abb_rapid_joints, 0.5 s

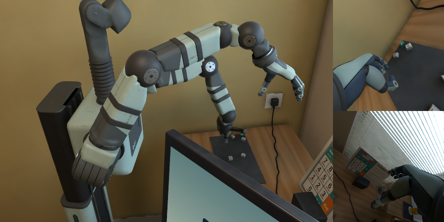R joints 155 -15 33 59 39 -54 -4, 563 15 565, 0 0 -100, 100 0 0, 81, tips 13 -10 103, 18 89 104, 3 90 105, -11 90 102. L joints 102 27 15 91 53 8 64, 433 439 45, 2 0 -100, 4 -100 0, 11, tips 14 -22 91, 14 -56 91, 5 -36 62, -8 -34 56. Torso joints 736. Base. Camera 402 -822 1065, -16 81 -56, 99 16 -6
T_ROB_R: MoveAbsJ [155.5,-14.9,32.6,59.2,39.0,-53.9,-4.5], vmax, fine, tool0;
T_ROB_R: g_MoveTo 80.6;
T_ROB_R: Set_thumb [12.5,-10.3,103.3];
T_ROB_R: Set_index [17.8,89.0,104.3];
T_ROB_R: Set_middle [3.3,89.6,105.3];
T_ROB_R: Set_ring [-10.6,89.9,102.2];
T_ROB_L: MoveAbsJ [101.5,27.4,15.4,90.8,53.3,8.0,64.5], vmax, fine, tool0;
T_ROB_L: g_MoveTo 11.1;
T_ROB_L: Set_thumb [14.1,-22.5,90.7];
T_ROB_L: Set_index [14.5,-56.0,91.4];
T_ROB_L: Set_middle [5.5,-36.4,62.1];
T_ROB_L: Set_ring [-8.3,-34.0,55.6];
Set_torso [735.5];
Set_base [0.0,0.0,0.0];

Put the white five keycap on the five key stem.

T_ROB_R: MoveAbsJ [155.5,-14.8,32.6,59.4,39.0,-53.8,-4.5], vmax, fine, tool0;
T_ROB_L: MoveAbsJ [97.7,28.1,6.9,75.1,31.3,10.9,33.3], vmax, fine, tool0;
T_ROB_L: g_MoveTo 11.0;
T_ROB_L: Set_thumb [14.2,-22.9,90.5];
T_ROB_L: Set_index [15.0,-55.8,91.5];
T_ROB_L: Set_middle [5.5,-36.4,62.2];
T_ROB_L: Set_ring [-8.3,-33.5,55.2];
